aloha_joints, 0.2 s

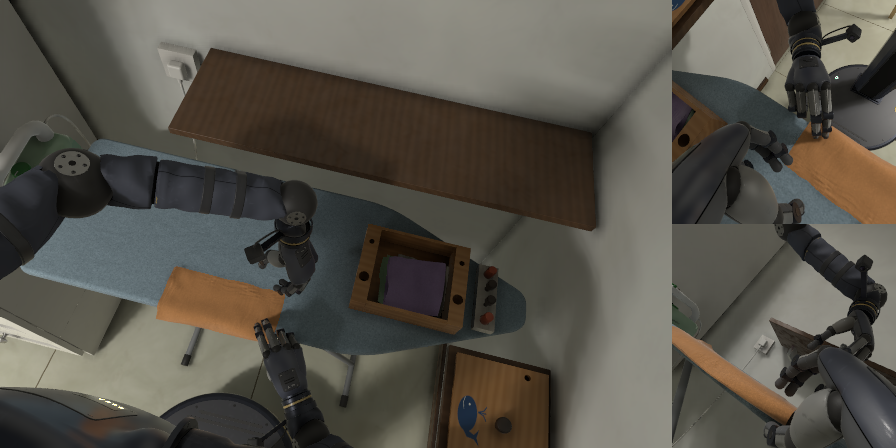R joints -4 43 -67 85 -133 -58 159, 333 -117 876, 70 52 -49, 40 29 87, 37, tips 15 21 125, 23 74 126, 6 73 126, -10 40 66, -22 39 59. L joints 77 -13 -105 59 99 -77 -41, 426 -112 988, 3 55 -83, 42 75 51, 38, tips 15 -20 124, 23 -73 125, 6 -74 125, -10 -40 66, -21 -39 60. Torso joints 868. Base. Camera 120 -253 1833, 47 5 -88, 22 -97 7
[1.347, -0.225, -1.839, 1.032, 1.720, -1.336, -0.710, 0.40, 0.015, -0.020, 0.124, 0.023, -0.073, 0.125, 0.006, -0.074, 0.125, -0.010, -0.040, 0.066, -0.021, -0.039, 0.060, -0.068, 0.749, -1.175, 1.489, -2.329, -1.007, 2.780, 0.38, 0.015, 0.021, 0.125, 0.023, 0.074, 0.126, 0.006, 0.073, 0.126, -0.010, 0.040, 0.066, -0.022, 0.039, 0.059, 0.868, 0.000, 0.000, 0.000]

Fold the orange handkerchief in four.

[1.347, -0.224, -1.839, 1.032, 1.720, -1.336, -0.710, 0.40, 0.015, -0.020, 0.124, 0.023, -0.073, 0.125, 0.006, -0.073, 0.125, -0.010, -0.040, 0.066, -0.021, -0.039, 0.059, -0.068, 0.750, -1.176, 1.490, -2.333, -1.016, 2.779, 0.30, 0.015, 0.025, 0.125, 0.023, 0.069, 0.126, 0.006, 0.067, 0.126, -0.010, 0.040, 0.066, -0.022, 0.039, 0.060, 0.868, 0.000, 0.000, 0.000]
